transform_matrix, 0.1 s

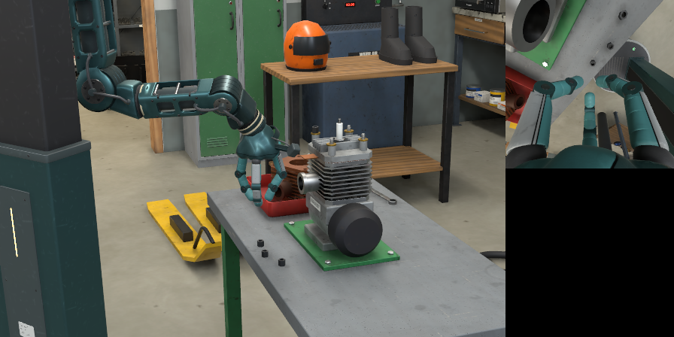R 256 -276 115, 3 2 -100, -84 54 -1, 24, tips 0 -21 152, 18 10 153, -18 10 153. Base. Camera -1030 -1163 664, 78 55 -30, 57 -82 -3
matrix: -0.540 -0.842 0.028 0.256 -0.841 0.540 0.024 -0.276 -0.035 -0.010 -0.999 0.115; gripper: 0.024; thumb: 0.000 -0.021 0.152; index: 0.018 0.010 0.153; middle: -0.018 0.010 0.153
base: 0.000 0.000 0.000

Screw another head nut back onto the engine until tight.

matrix: -0.562 -0.827 0.012 0.251 -0.827 0.562 0.005 -0.276 -0.010 -0.007 -1.000 0.067
